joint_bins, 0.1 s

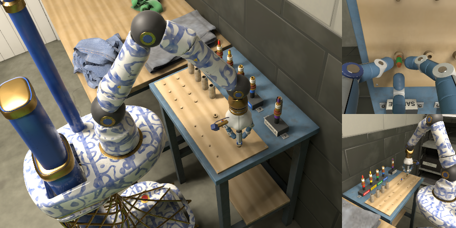R joints 22 27 -6 114 5 39 -90, 432 -189 48, 0 0 -100, 51 86 0, 20, tips 0 -18 146, 16 9 147, -15 9 146. Torso joints 498. Base. Camera 1 -877 1101, 19 65 -74, 89 -43 -14

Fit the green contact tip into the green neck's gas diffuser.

128 130 128 129 128 125 128 35 128 128 128 128 128 128 128 128 128 128 128 128 128
